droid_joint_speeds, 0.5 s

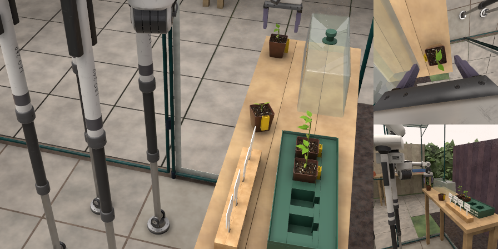R joints -112 101 89 112 80 86 80, 498 379 106, 0 1 -100, -98 -19 -1, 89. Torso joints 634. Base. Camera 891 -1147 958, -33 70 -63, 90 43 0

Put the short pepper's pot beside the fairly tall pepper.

[0.03, -0.10, 0.17, 0.02, 0.16, -0.10, -0.01, 0.46, 0.000, 0.000, 0.000, 0.000]
